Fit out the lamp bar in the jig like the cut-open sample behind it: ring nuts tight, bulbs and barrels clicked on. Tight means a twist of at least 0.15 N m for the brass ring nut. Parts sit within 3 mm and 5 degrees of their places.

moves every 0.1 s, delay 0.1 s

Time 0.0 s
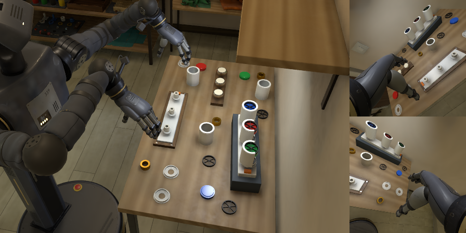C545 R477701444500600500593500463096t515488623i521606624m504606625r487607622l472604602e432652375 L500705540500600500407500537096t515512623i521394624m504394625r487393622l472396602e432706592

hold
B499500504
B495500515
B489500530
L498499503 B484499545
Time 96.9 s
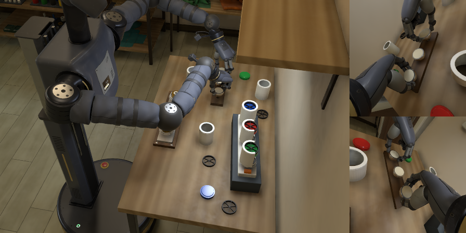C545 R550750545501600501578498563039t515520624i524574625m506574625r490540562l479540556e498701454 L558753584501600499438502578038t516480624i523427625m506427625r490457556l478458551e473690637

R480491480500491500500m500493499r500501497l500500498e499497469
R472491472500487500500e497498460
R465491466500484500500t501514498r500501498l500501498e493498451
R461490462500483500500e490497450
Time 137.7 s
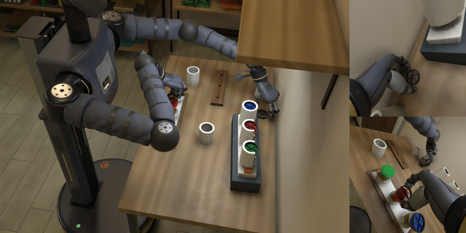C545 R500734515502600500594498535045t515514624i523574625m507574625r490542556l478542551e495696428 L597760521501600498437502578061t515491625i524415626m506415625r490460566l478461559e517702585

R499506500 L500503500t500489500i500512500m500512500
R500505500 L500503500
R501503500 Lt500489500i500505500m500505500
Lt501499500
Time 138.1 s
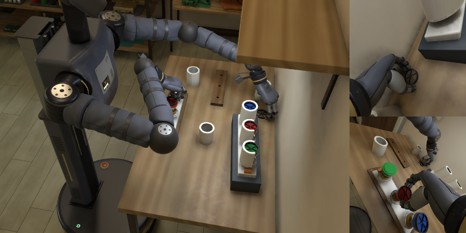C545 R500737515502600500594498535045t515514624i523574625m507574625r490542556l478542551e495698428 L597761521501600498437502578048t514487625i524425626m506424625r490460566l478461559e516703584

Lt501494499i499503499m500502499r500500499l501499499
Lt502488498i499506499m500506498r500500497l501499497
Lt502486498i499507499
Lt502484498i499508499m500507499r500500497l501500497
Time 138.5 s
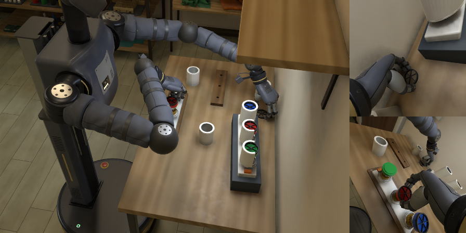C545 R500737515502600501594498535045t515514624i523574625m507574625r490542556l478542551e495698428 L597762521501600498437502578046t514487624i524426625m506425625r490460565l479461558e517703584

Li499508499m500507499r500500497l500500498
Ll500500498
Lr500500497l500500498
Lt501484498l500499498
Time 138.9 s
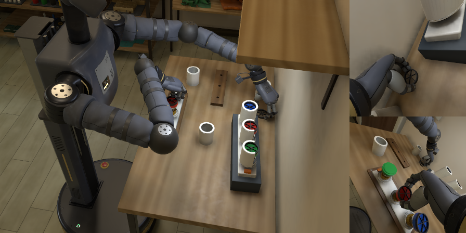C545 R500737515502600501594498535045t515514624i523574625m507574625r490542556l478542551e495698428 L597762521501600498437502578045t515486624i524426625m506426625r490460560l479460554e517703584

Lr500499497l500499498
hold
Ll500499498
Lr499499499
hold
hold
Lr500499499
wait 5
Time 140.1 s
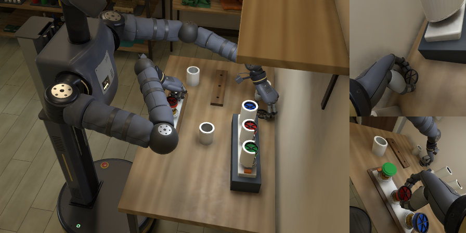C545 R500737515502600501594498535045t515514624i523574625m507574625r490542556l478542551e495698428 L597762521501600498437502578045t514486624i524426625m506426625r490458556l478459551e517703584

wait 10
Rt502512499i499494499m500495499 L499494500500501500500e500493504
R500500500t501504500i500498500m500498500 L497486501500502500500
Rt500499500i500501500m500501500 L492483502499504500500
R499498500t499498500i500502500m500502500 L484487503499507500500
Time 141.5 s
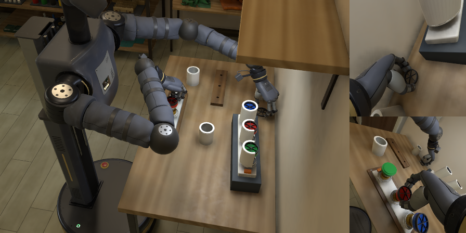C545 R500737515502600501594498535047t515513624i524574625m507574625r490542556l478542551e495698428 L596758521501600498439502579045t514486624i524426625m506426625r490458556l478459551e517701585

R499493500t499497500i500503500m500503500 L475487506500511500500
R500489499t500496500i500504500m500504500e501490500 L466486507500515500500
R502489498t500496500i500508500m500508500r500500503l500499501 L459486508500517500500
R504492497500499500500t500499500i500506500m500506500r500499504l501498505 L456486509500518500500
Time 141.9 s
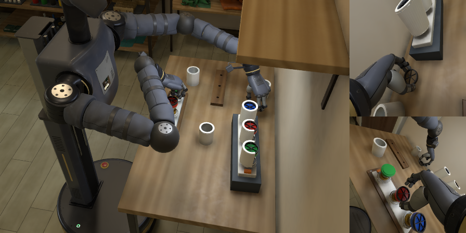C545 R500734515502600500594498535054t514509624i524578625m507578625r490542556l478542551e495696428 L584752524502600498454503589045t514486624i524426625m506426625r490458556l478459551e513699595

R506495495500498500500t500497500i500509500m500509500r500498507l500499504 L455486509500518501500
R507498492500498500500r500500504l500499503 L456486509500519501500e486494525
R511500489500497500500r500500503l500500502 L456486508500519501500e487493522
R514501487501496500500r500500502 L455485508500519501500e487492521
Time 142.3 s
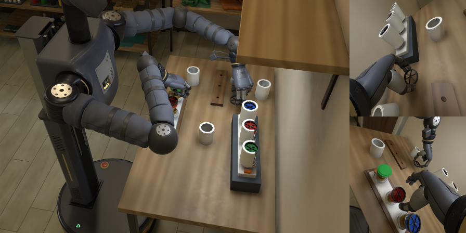C545 R503732513502600500593498538067t514506624i524588625m507588625r490541562l478540556e495694424 L565746527501600498479502598045t514486624i524426625m506426625r490458556l478459551e507698607

R519503483501495500500r500500502l501500502 L455485509500518501500e487494519
R523504479500494500500r500500502 L455485509500518501500
R525504477500493500500l500500502 L455485509500519501500
R525504477500493500500r500499501 L456486509500519501500
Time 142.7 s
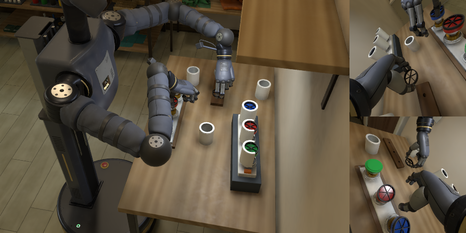C545 R512734505501600501589498545068t514505624i524588625m507588625r490541565l479540558e490694414 L546740531501600498506502600045t514486624i524426625m506426625r490458556l478459551e501695616

R526504476500493500500r500499501 L456486509500519501500
R526505476500493500500l501499501 L456486509500519501500
R526505477500493500500 L455485509500518501500
R525504478500493500500e488498484 L455485509501518501500e490491511
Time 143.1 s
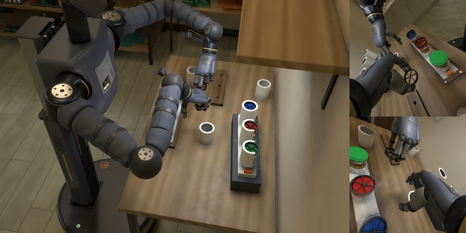C545 R523736495501600501584499554068t514505624i524588625m507588625r490540566l479539560e483695404 L527734535500600498533502594045t514486624i524426625m506426625r490458556l478459551e495693622

R522503479500494499500e490497487 L456486508501518501500
R519503482500495499500e492498490 L459486508500518501500
R514503487500497500500 L466488507500515501500
R510502492500498500500 L476492505500510501500
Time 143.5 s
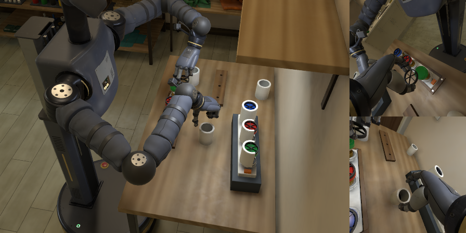C545 R532737487502600501579498561068t514505624i524588625m507588625r490540566l479539560e479695398 L509728538500600498556502583045t514486624i524426625m506426625r490458556l478459551e491690626

R505501496 L487496503500505501500
hold
hold
hold
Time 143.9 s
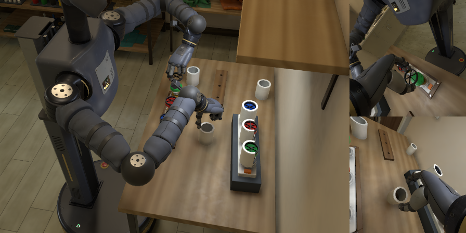C545 R534737486502600501578498562068t514505624i524588625m507588625r490540566l479539560e479695398 L504726539499600498561502579045t514486624i524426625m506426625r490458556l478459551e489690627

R500511500 L499510498
R500523499500499500500 L498520498
R500529499 L498521498
R501527500 L500517499
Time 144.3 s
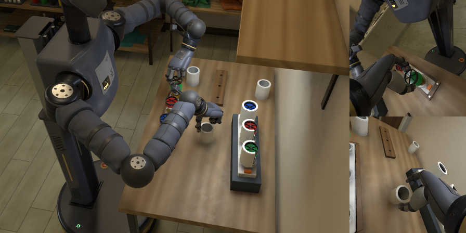C545 R534744485501600501578498563068t514505624i524588625m507588625r490540566l479539560e478697398 L504732539498600498561502579045t514486624i524426625m506426625r490458556l478459551e489691627

R500520501 L500512500
R500511500t501504500i500496500m500496500 L500509500
R500505500t501512500i500488500m500488500 L500506500
Ri500488500m500488500 L500504500
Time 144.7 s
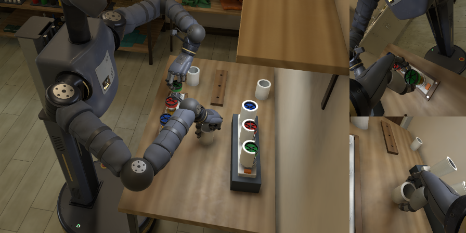C545 R534751485501600501578498563064t515507624i524586625m507586625r490540566l479539560e477702398 L504737539498600498561502579045t514486624i524426625m506426625r490458556l478459551e489693627

R500501500t500504500i500499500m500498500 L500502500
Rt500507499i500500499m499500499r500500498l500501498
Rt501513499i499497500m499498499r500500497l501500497
R500500500i499494500m500495499
Rt501514499i499490500m500491499r500500497l501500497
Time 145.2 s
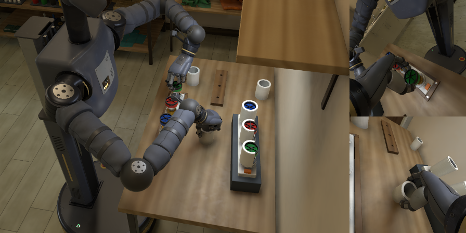C545 R534751485502600501578498563054t515514624i524582625m506582625r490540564l479539558e477702398 L504737539499600498561502579045t514486624i524426625m506426625r490458556l478459551e489693627

Rr500500497
R500498500t501517497i499489498m500490498l500500498 Lt500488499i500506499m500506498r500499500
R499491500t502529494i499485498m500486497r500500497l500500498 Lt500496500i500502500m500502500
R498483500500499500500t502532492i499484497m500485496l500500498 L500500500t500501500i500499500m500499500r500501500
